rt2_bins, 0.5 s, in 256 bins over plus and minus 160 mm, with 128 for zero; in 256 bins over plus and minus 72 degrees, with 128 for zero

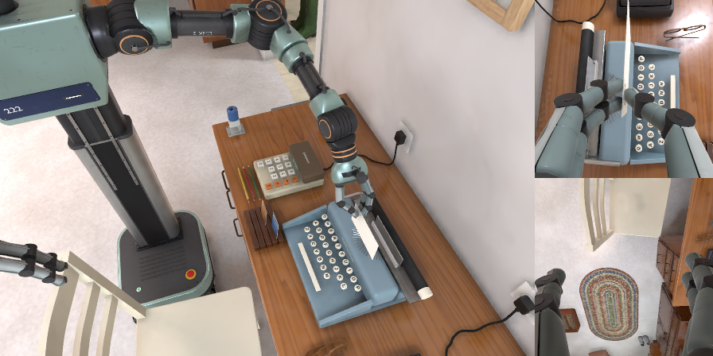R 629 16 592, 0 0 -100, 0 100 0, 126, tips 0 -75 146, 12 74 147, -12 74 147. L 495 667 274, 55 9 -83, 0 -99 -11, 0, tips 0 8 145, 12 -7 147, -12 -6 146. Camera 932 340 1068, -61 14 -78, 28 96 -5

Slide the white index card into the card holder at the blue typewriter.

0 128 128 128 128 128 128 0 128 128 128 128 128 128 128 128 128 127 166 145 128 128 128 255 128 128 128 128 128 128 128 128 128
